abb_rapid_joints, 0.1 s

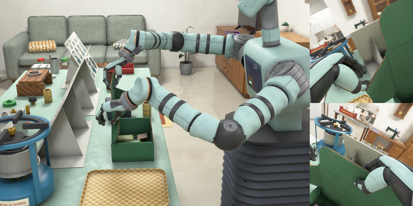R joints 97 39 -63 77 88 -76 90, 654 0 1036, 1 38 -93, 100 0 1, 0, tips 13 34 103, 18 43 103, 2 43 104. L joints 63 48 -32 91 69 -73 73, 666 167 966, 18 -38 -91, -98 -5 -17, 17, tips 13 -25 104, 17 -55 105, 3 -55 105. Torso joints 198. Base. Camera 591 1327 1468, -7 -93 -35, -100 7 0
T_ROB_R: MoveAbsJ [96.6,38.7,-62.5,76.6,87.7,-76.0,90.4], vmax, fine, tool0;
T_ROB_R: g_MoveTo 0.0;
T_ROB_R: Set_thumb [13.4,33.9,102.7];
T_ROB_R: Set_index [17.8,43.4,102.6];
T_ROB_R: Set_middle [1.8,43.2,103.7];
T_ROB_L: MoveAbsJ [62.6,48.0,-32.1,90.6,68.7,-72.8,72.7], vmax, fine, tool0;
T_ROB_L: g_MoveTo 17.0;
T_ROB_L: Set_thumb [12.8,-25.3,104.0];
T_ROB_L: Set_index [17.4,-54.8,105.1];
T_ROB_L: Set_middle [3.3,-55.1,105.2];
Set_torso [197.7];
Set_base [0.0,0.0,0.0];

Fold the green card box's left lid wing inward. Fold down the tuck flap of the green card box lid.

T_ROB_R: MoveAbsJ [96.2,38.3,-62.8,76.2,87.3,-75.7,90.3], vmax, fine, tool0;
T_ROB_R: Set_thumb [15.4,59.1,88.9];
T_ROB_R: Set_index [16.5,30.7,96.1];
T_ROB_R: Set_middle [4.7,31.6,97.1];
T_ROB_L: MoveAbsJ [62.5,48.6,-32.2,92.3,70.8,-74.7,74.2], vmax, fine, tool0;
T_ROB_L: g_MoveTo 26.2;
T_ROB_L: Set_thumb [12.8,-17.3,104.0];
T_ROB_L: Set_index [17.3,-58.0,105.1];
T_ROB_L: Set_middle [3.3,-58.3,105.2];
